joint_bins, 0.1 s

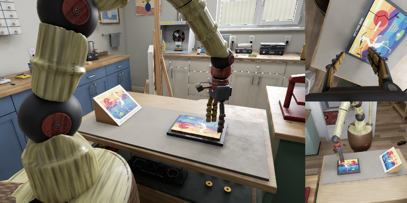R joints 49 20 32 83 0 45 30, 431 -452 948, 0 0 -100, 98 20 0, 82. Torso joints 244. Base. Camera -326 -277 1359, 92 11 -38, 11 -99 -3

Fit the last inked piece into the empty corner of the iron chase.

126 126 125 127 128 134 130 235 128 128 128 128
